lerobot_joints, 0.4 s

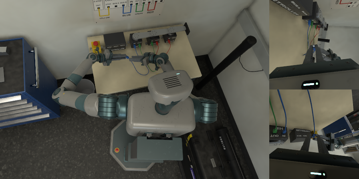R joints 23 9 -36 110 46 -70 4, 562 118 145, 28 78 -56, -75 54 37, 28. L joints 20 49 -36 99 116 -43 -151, 582 178 131, 32 -89 -32, 31 -22 93, 12. Torso joints 854. Base. Camera -160 185 1395, 35 -7 -93, 2 -100 8
{"right_j1.pos": 23.0, "right_j2.pos": 8.7, "right_j3.pos": -35.6, "right_j4.pos": 109.9, "right_j5.pos": 46.0, "right_j6.pos": -70.3, "right_j7.pos": 3.9, "right_grip.pos": 22, "left_j1.pos": 19.6, "left_j2.pos": 49.3, "left_j3.pos": -35.7, "left_j4.pos": 99.1, "left_j5.pos": 116.2, "left_j6.pos": -43.0, "left_j7.pos": -150.8, "left_grip.pos": 9, "t1.pos": 853.5, "forward.pos": 0.0, "left.pos": 0.0, "turn_left.pos": 0.0}

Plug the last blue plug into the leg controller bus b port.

{"right_j1.pos": 23.8, "right_j2.pos": 6.3, "right_j3.pos": -37.2, "right_j4.pos": 104.4, "right_j5.pos": 45.6, "right_j6.pos": -67.1, "right_j7.pos": 1.0, "right_grip.pos": 22, "left_j1.pos": 19.6, "left_j2.pos": 49.3, "left_j3.pos": -35.7, "left_j4.pos": 99.1, "left_j5.pos": 116.2, "left_j6.pos": -43.0, "left_j7.pos": -150.8, "left_grip.pos": 0, "t1.pos": 853.5, "forward.pos": 0.1, "left.pos": 0.0, "turn_left.pos": 0.0}
